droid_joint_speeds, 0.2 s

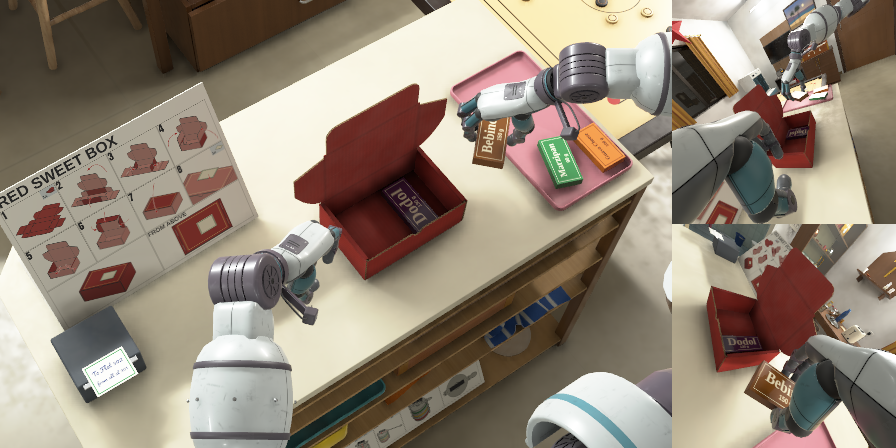R joints 93 59 -81 113 63 -51 14, 698 -194 131, 8 -8 -99, 73 68 1, 53, tips 22 26 153, 30 99 155, 6 100 155. L joints 47 60 -20 116 93 -67 -25, 606 260 191, 1 -20 -98, -50 85 -18, 16, tips 24 -33 133, 26 -84 136, 9 -54 93. Torso joints 486. Base. Camera -32 662 1627, 42 -29 -86, -55 -84 1

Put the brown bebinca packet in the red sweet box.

[0.04, -0.24, -0.05, -0.04, 0.30, 0.09, -0.57, 0.68, 0.000, 0.000, 0.000, 0.000, 0.000, 0.000, 0.000, 0.000, 0.000, -0.01, 0.00, 0.00, 0.00, 0.00, 0.00, 0.00, 0.87, 0.000, 0.000, 0.000, 0.000, 0.000, 0.000, 0.000, 0.000, 0.000, 0.002, 0.000, 0.000, 0.00]
